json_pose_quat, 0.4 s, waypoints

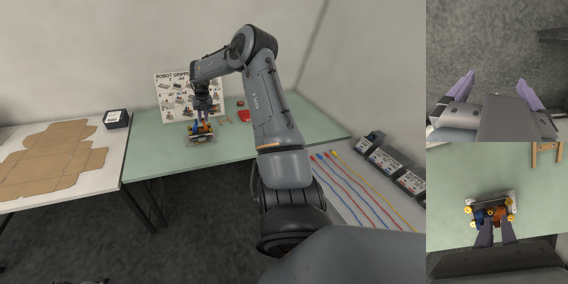R 294 -772 942, 0 0 -100, -94 -33 0, 21. L 487 -49 775, 0 0 -100, 0 -100 0, 94. Base. Head -84 44. Camera 169 -82 1445, 8 -72 -69, -99 -10 0
{"right": {"position": [0.294, -0.772, 0.942], "rotation": [0.001, -0.817, 0.577, 0.000], "gripper": 0.021}, "left": {"position": [0.487, -0.049, 0.775], "rotation": [0.000, -1.000, 0.000, 0.000], "gripper": 0.094}, "base": [0.000, 0.000, 0.000], "head": [-1.466, 0.766]}

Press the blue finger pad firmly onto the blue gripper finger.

{"right": {"position": [0.311, -0.766, 0.961], "rotation": [0.001, -0.817, 0.577, -0.001]}, "left": {"position": [0.488, -0.049, 0.775]}}
